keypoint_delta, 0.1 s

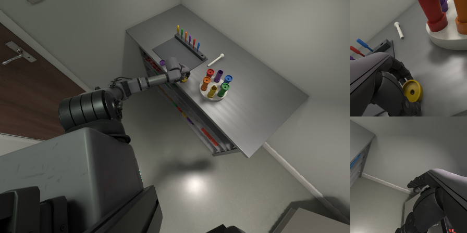R 444 388 -297, 0 100 0, 93 0 36, 96, tips 15 -12 123, 26 105 124, 5 106 125, -16 106 122, -40 102 103. L 67 735 590, 0 100 0, -71 0 -70, 42, tips 15 -18 124, 23 -74 125, 5 -74 125, -11 -40 64, -27 -38 58. Base. Head 69 69. Camera 1613, 0 93 36, 100 0 0

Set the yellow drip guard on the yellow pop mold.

L500499500511500511489500489t501488498i499507499m500506498r500500497l500500498
